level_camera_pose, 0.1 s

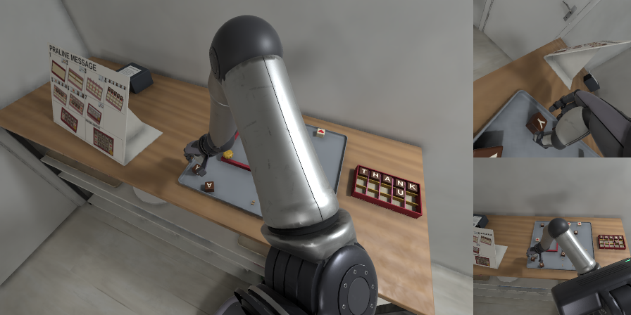R -132 582 432, -3 100 2, -83 -3 56, 27, tips 12 12 105, 12 67 106, 5 36 62, -8 34 55. Base. Head -46 52. Camera 1427, 0 78 62, 100 0 0
R467645358497600502417497556027t500500500i500500500m500500500r500500500 B500500500 E500500

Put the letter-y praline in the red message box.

R467646358497600502418496556026t500502500i500497500
